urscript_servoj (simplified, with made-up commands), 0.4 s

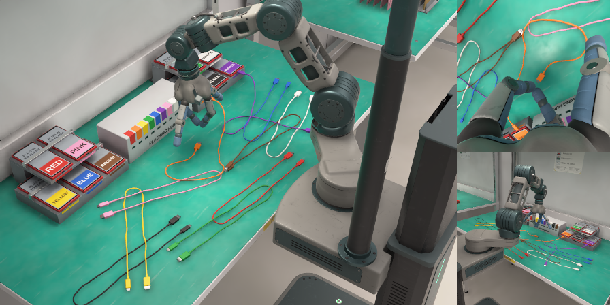R joints 50 -66 29 93 2 66 9, 534 -25 102, -14 -6 -99, 99 8 -14, 0, tips 0 -9 155, 117 0 144, 0 8 154, -117 0 144. Torso joints 560. Base. Camera -368 1107 1201, 44 -63 -64, -82 -58 0
servoj([0.8675, -1.1567, 0.5084, 1.6290, 0.0427, 1.1552, 0.1621])
rq_move(255)
set_thumb([0.000, -0.009, 0.155])
set_index([0.117, 0.000, 0.144])
set_middle([0.000, 0.008, 0.154])
set_ring([-0.117, 0.000, 0.144])
set_torso([0.560])
set_base([0.000, 0.000, 0.0000])

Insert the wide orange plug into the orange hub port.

servoj([0.8742, -1.1713, 0.5031, 1.6403, 0.0673, 1.1353, 0.1238])
rq_move(242)
set_thumb([0.000, -0.013, 0.157])
set_index([0.125, 0.000, 0.138])
set_middle([0.000, 0.013, 0.157])
set_ring([-0.124, 0.000, 0.138])
set_base([0.000, 0.000, 0.0001])
